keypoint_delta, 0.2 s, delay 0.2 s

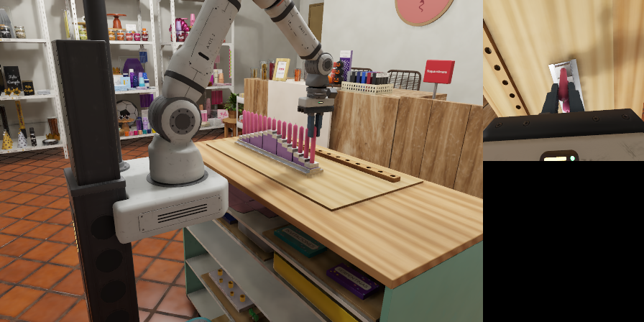R 245 260 1101, 0 100 0, -92 0 -39, 15. Base. Camera 409, 0 31 95, 100 -1 0

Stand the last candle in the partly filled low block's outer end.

R501511500492500502506500499 B500500500
